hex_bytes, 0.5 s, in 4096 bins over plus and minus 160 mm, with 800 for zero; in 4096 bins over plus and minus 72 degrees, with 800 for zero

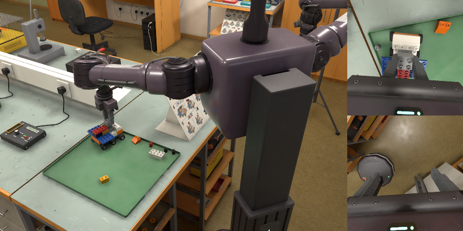R 561 668 1367, 0 100 0, 95 0 32, 110. L -313 860 1210, 0 100 0, 69 0 -72, 30. Base. Camera 970, -2 57 82, 100 3 0

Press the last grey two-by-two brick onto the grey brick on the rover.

8008008008008008000007F97FD8A3800800800FCB800800800
